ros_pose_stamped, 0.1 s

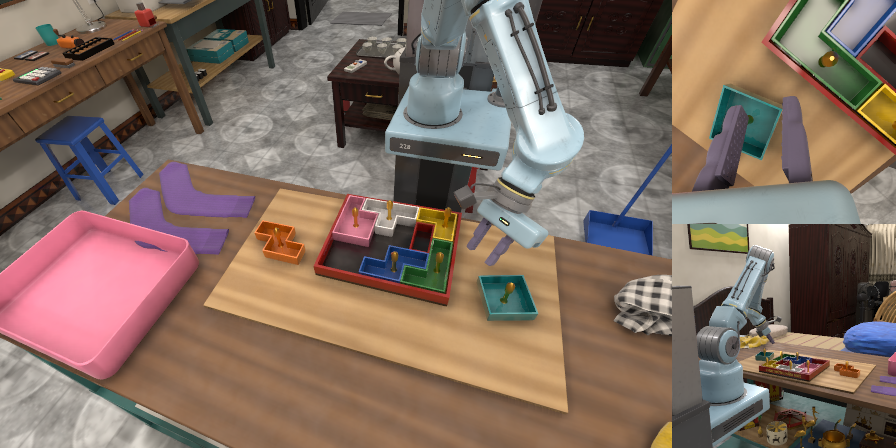R 579 170 123, 40 -30 -87, -62 -79 -1, 31. Base. Camera 1033 124 625, -62 -30 -72, -36 93 -8
pose: {position: {x: 0.5788, y: 0.1702, z: 0.1235}, orientation: {x: 0.913, y: -0.317, z: 0.245, w: 0.080}}
gripper: {position: 0.0309}
base: {forward: 0.0000, left: 0.0000, turn_left: 0.000}

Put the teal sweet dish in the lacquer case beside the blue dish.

pose: {position: {x: 0.5842, y: 0.2054, z: 0.1184}, orientation: {x: 0.950, y: -0.170, z: 0.259, w: 0.041}}
base: {forward: 0.0000, left: 0.0001, turn_left: 0.000}
